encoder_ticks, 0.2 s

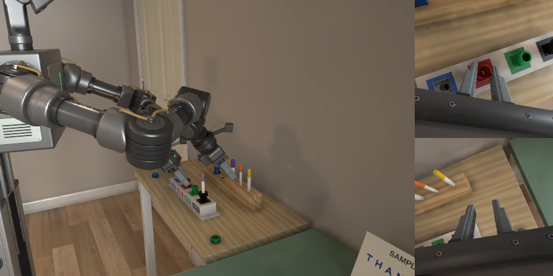R joints 70 36 -68 101 -80 -43 -41, 634 -236 173, 58 3 -82, 5 -100 0, 29. L joints 66 11 -91 98 -65 -55 -38, 540 2 60, 55 -19 -81, -33 -94 0, 22. Torso joints 785. Base. Camera 326 -1184 582, 23 93 -28, 97 -25 -2
2843,2458,1274,3198,1137,1555,1587,29,2802,2176,1010,3164,1313,1421,1618,22,785,0,0,2048

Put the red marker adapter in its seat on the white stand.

2844,2458,1274,3198,1137,1555,1587,29,2802,2175,1010,3164,1314,1421,1618,36,785,0,0,2048
